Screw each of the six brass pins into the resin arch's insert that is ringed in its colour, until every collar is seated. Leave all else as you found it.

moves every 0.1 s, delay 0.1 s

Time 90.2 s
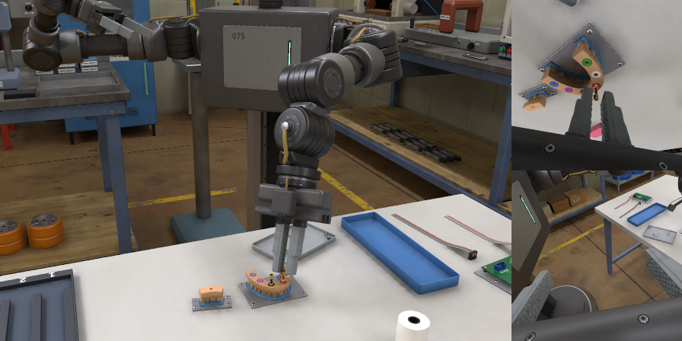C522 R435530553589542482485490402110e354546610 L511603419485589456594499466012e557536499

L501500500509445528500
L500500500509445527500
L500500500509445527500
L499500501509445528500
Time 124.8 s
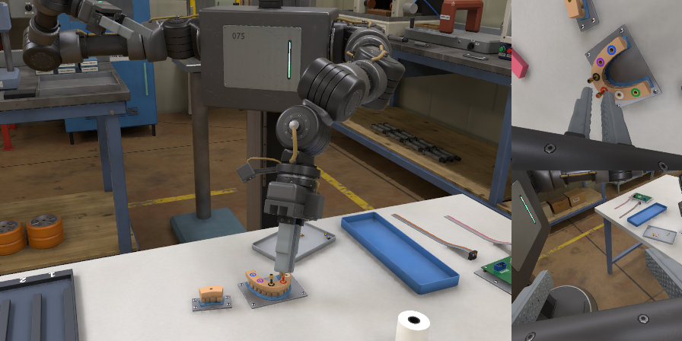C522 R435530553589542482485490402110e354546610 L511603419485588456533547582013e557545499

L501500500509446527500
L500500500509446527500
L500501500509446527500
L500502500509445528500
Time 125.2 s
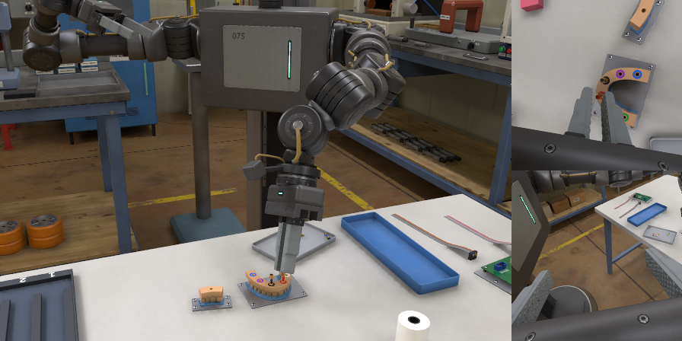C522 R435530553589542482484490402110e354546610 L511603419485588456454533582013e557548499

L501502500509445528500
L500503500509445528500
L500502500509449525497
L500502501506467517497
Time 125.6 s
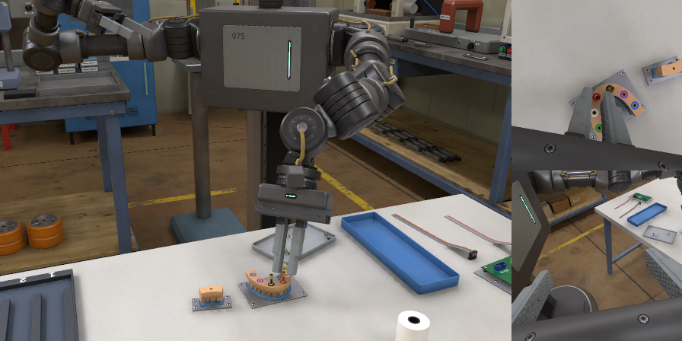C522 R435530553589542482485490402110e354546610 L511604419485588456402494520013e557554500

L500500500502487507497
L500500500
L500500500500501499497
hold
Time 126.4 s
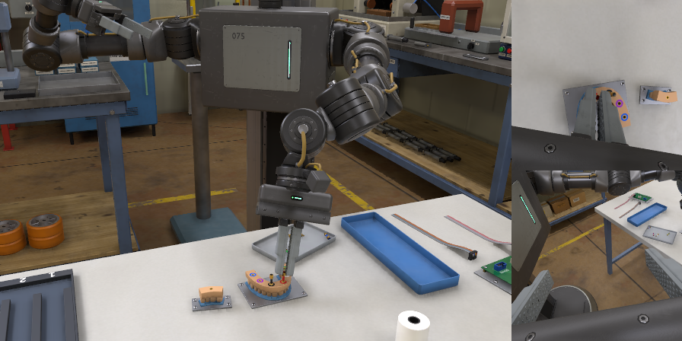C522 R435530553589542482485490402110e354546610 L511604419485589456401484500005e557555500

L500500500497520491500
L500500500493540481500
L500500500491552474500
L501500500491554473500
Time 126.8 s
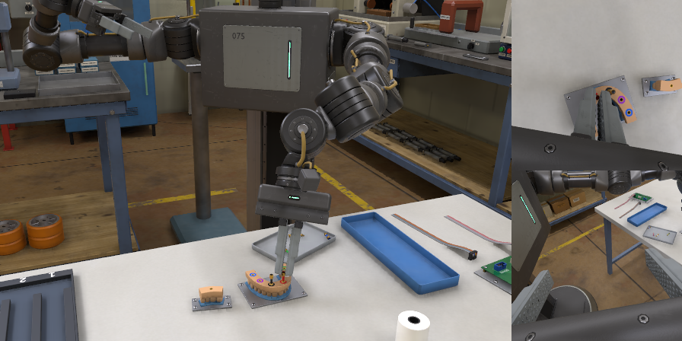C522 R435530553589542482485490402110e354546610 L511604419485588456406500533005e558553500

L501500500491554472500
L501500500491554473500
L501500500491554472500
L501500500491554473500
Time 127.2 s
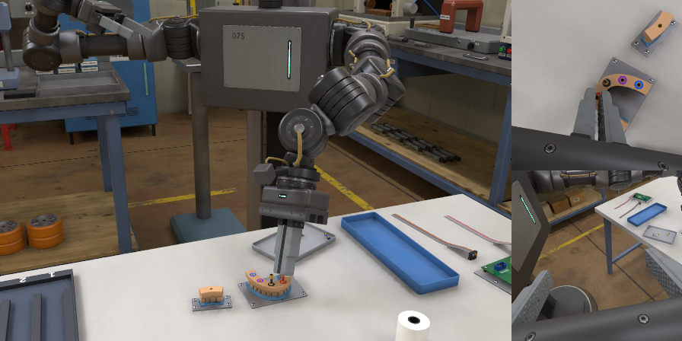C522 R435530553589542482484490402110e354546611 L511604420485589456457534584006e557548499

L501501500490554473500
L501501499490555473500
L500501499490555473500
L500501500491554472500
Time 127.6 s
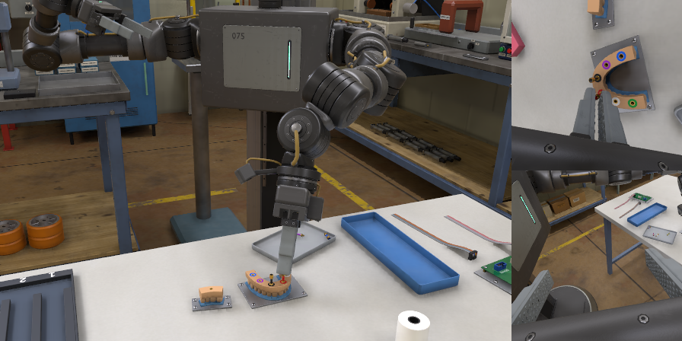C522 R435530553589542482484490402110e354546611 L511604420484588456536547581006e557545499

L500501500491554472500
L500501500491554473500e499488500
L500501500491555473500
L500501500491555473500
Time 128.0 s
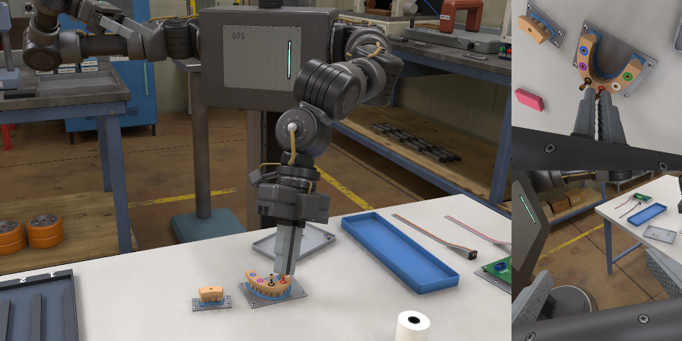C522 R435530553589542482485490402110e354546610 L511604419485589456588532535005e557542499

L500502500491554473500
L500502500491554473500
L500501500491554473500
L501501500491554473500
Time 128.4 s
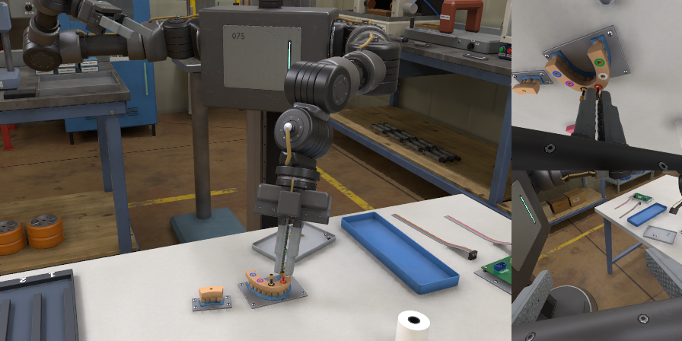C522 R435530553589542482485490402110e354546610 L511604420485588456593498463005e557538499

L501501500491554473500
L501501499491554473500
L500501499491554473500
L500501499490555472500
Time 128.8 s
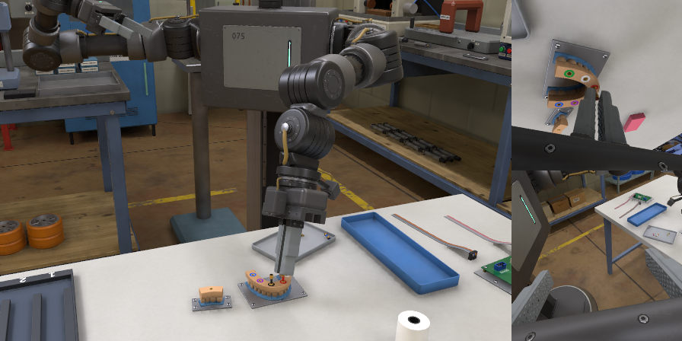C522 R435530553589542481484490402110e354546610 L511604420485589456530462413006e557533500

L500501500490554473500
L500501500491554473500
L500502500491554473500
L499502500492552474510
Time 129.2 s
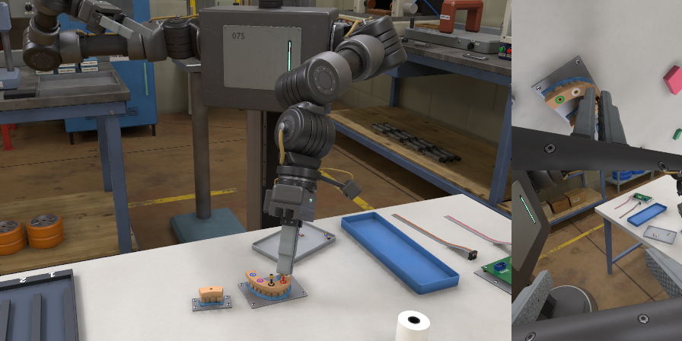C522 R435530553589542482485490402110e354546610 L511603419485588456461453421006e557529500

L499502500495535482507
L500503500498517491500
L500500499499505498500
hold
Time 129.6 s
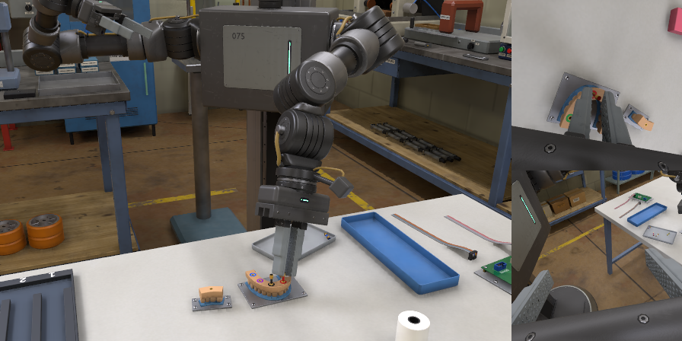C522 R435530553589542482484490402110e354546610 L511604419485589456418465456013e555526501

hold
hold
hold
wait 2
L500488501
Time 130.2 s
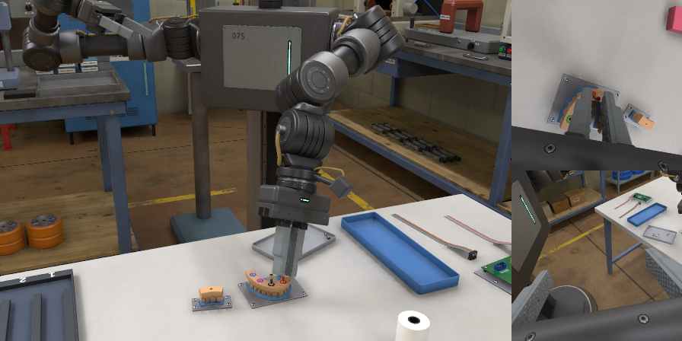C522 R435530553589542482485490402110e354546610 L511604419485589456418464456013e555526501

L500477502501500500500
L501477512505500498500
L503487526510501496500
L505496540513502495500
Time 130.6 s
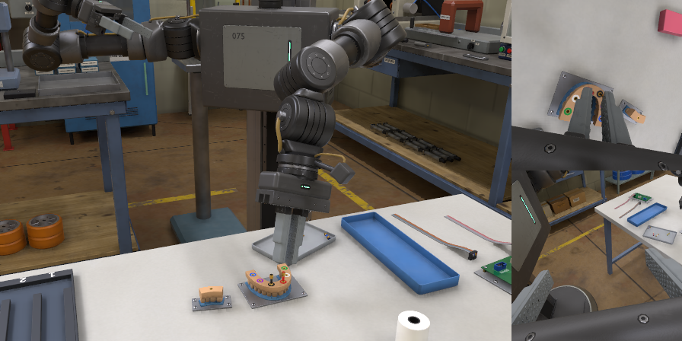C522 R435530553589542482485490402110e354546610 L511597422486590459417467455013e555520502

L507501549514502495500
L509506556514501495500
L509509561514501494500
L510512559514502494500
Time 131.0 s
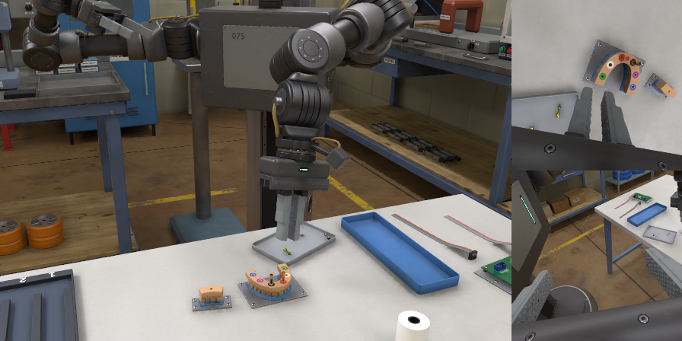C522 R435530553589542482485490402110e354546610 L514598441492597476414481452013e561513503

L508515554515502495500
L508519542515502495500
L506521530514502495500
L504516517510501497500
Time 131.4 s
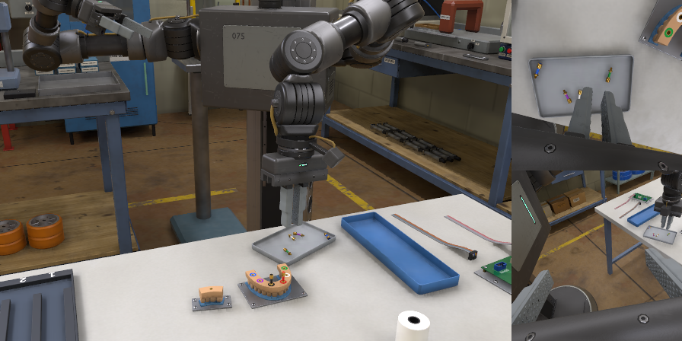C522 R435530553589542482485490402110e354546610 L517604460498600494412496452013e562513503

hold
hold
hold
hold
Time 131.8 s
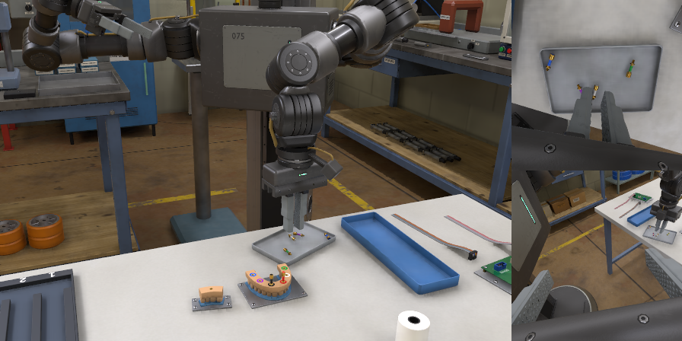C522 R435530553589542482485490402110e354546610 L518607463500600500412500452013e561515502

L501503499
L502507498
L503510498
L502510498499500500500
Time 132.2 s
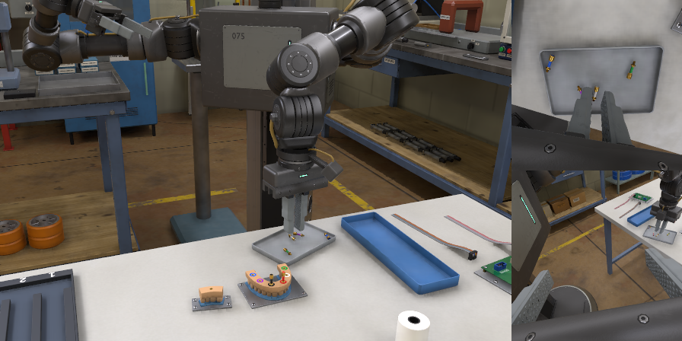C522 R435530553589542482485490402110e354546610 L518608462500600501412500452013e561516502

L501510499
L500509500
L500507500
L500504500
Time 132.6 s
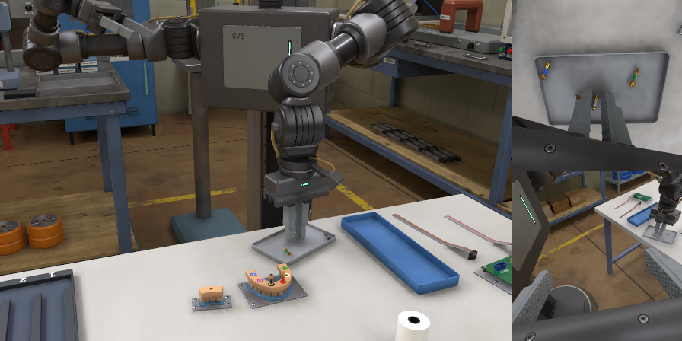C522 R435530553589542482484490402110e354546610 L519612462500600500412500452013e561518501

hold
L500501500
L500500500500500500496
hold
L500500500500500500496
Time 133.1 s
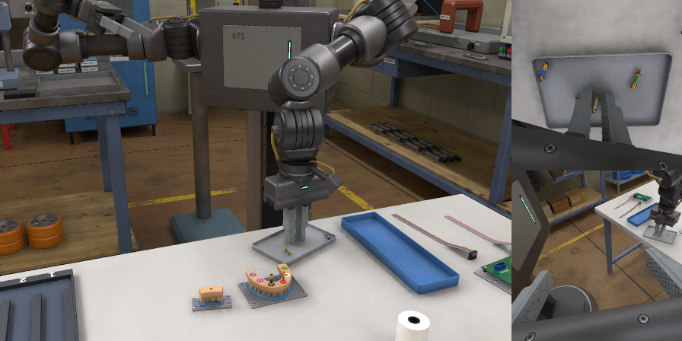C522 R435530553589542482484490402110e354546610 L519613462500600500412500452013e561519501

L501500500500500500497
hold
hold
hold
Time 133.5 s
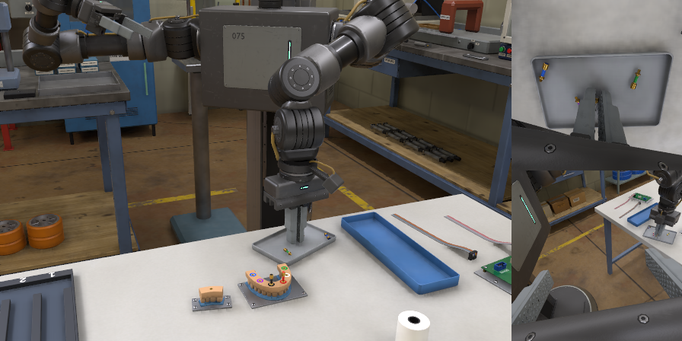C522 R435530553589542482484490402110e354546610 L519613462500600500412500452005e561519501

hold
L500500500500500500497
L500500500500500500504
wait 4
L500495500
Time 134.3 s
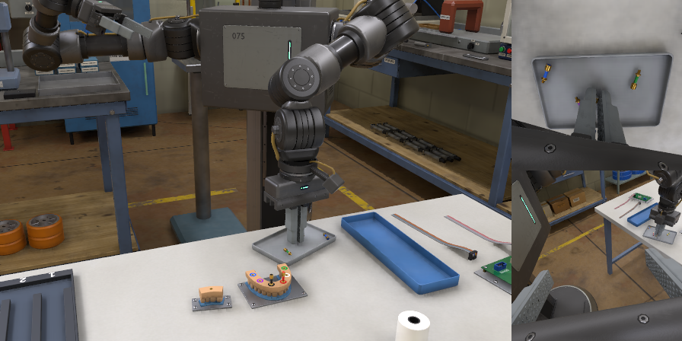C522 R435530553589542482485490402110e354546610 L519613462500600500412500452005e561519501

L500491500500497500500
L500491500500477500500
L500496500500455500500
L500500500500441500500
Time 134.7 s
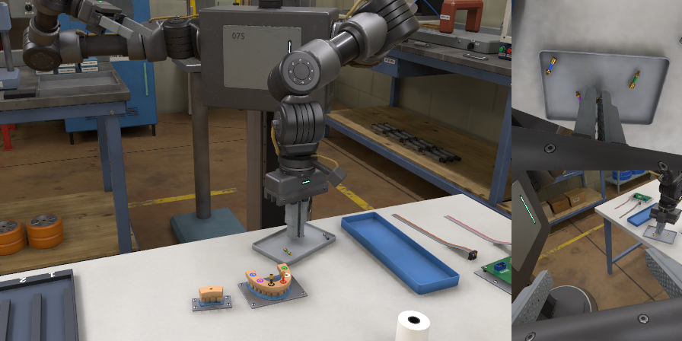C522 R435530553589542482485490402110e354546610 L519610462500600500429500430005e562519501

L500501500500438500500
L500500500500438500500
L500500500500437500500e502506499
L500500501500437500500e501501500
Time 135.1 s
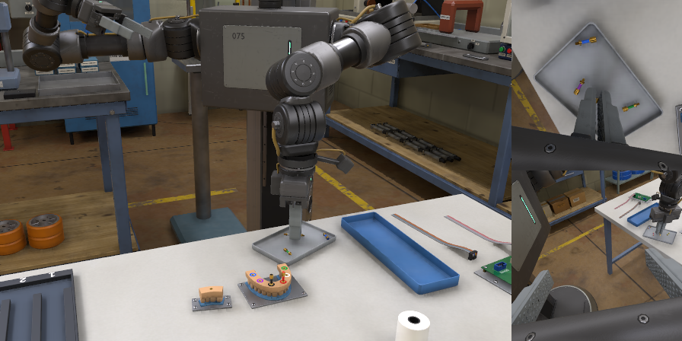C522 R435530553589542482484490402110e354546610 L519611462500600500503500400005e563523500

L500500500499440500500
L501500501499454500500e503502499
L503501501500470500500e503499500
L504502501500479500500
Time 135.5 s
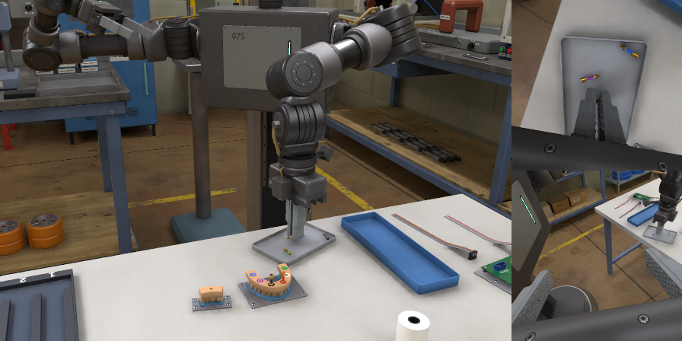C522 R435530553589542482485490402110e354546610 L519611462500600500562499422005e564523500

L503502501500483500500e502499500
L501503501500489500500
L501504500
L500505500500499500500
